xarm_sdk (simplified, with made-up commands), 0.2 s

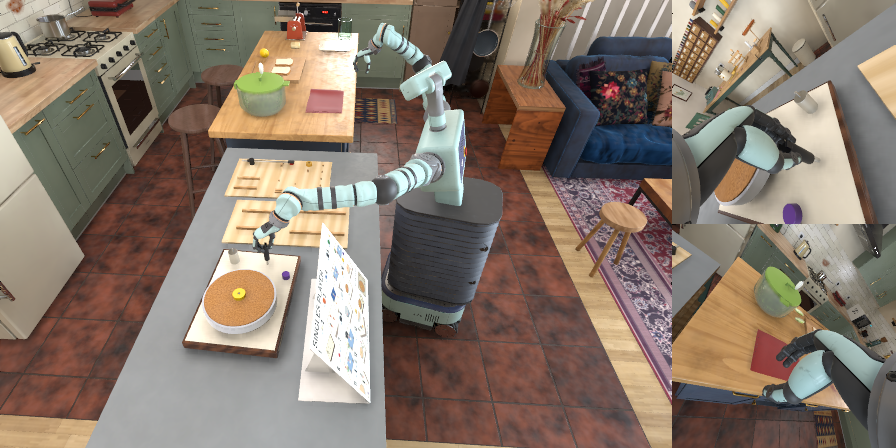R 497 -327 324, 0 -1 -100, 98 -20 0, 37, tips 13 14 105, 20 64 106, 5 64 106. L 540 699 121, 1 0 -100, -75 -66 -1, 12, tips 14 -25 105, 20 -50 106, 6 -50 105. Base. Camera 42 1523 1089, 22 -70 -68, -95 -30 1
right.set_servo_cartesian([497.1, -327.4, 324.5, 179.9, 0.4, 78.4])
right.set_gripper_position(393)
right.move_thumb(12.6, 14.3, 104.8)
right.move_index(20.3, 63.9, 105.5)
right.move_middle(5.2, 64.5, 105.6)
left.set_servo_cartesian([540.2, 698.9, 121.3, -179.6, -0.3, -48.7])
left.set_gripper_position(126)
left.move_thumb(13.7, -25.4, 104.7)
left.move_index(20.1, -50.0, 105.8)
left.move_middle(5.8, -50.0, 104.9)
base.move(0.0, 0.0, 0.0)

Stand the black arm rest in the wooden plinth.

right.set_servo_cartesian([497.0, -327.3, 324.5, 179.9, 0.3, 78.4])
right.set_gripper_position(396)
right.move_thumb(12.8, 14.7, 104.8)
right.move_middle(5.2, 64.6, 105.6)
left.set_servo_cartesian([540.1, 698.9, 120.3, -180.1, -1.3, -49.7])
left.set_gripper_position(0)
left.move_thumb(14.7, -31.6, 103.4)
left.move_index(19.6, -46.1, 104.1)
left.move_middle(5.6, -47.7, 104.0)
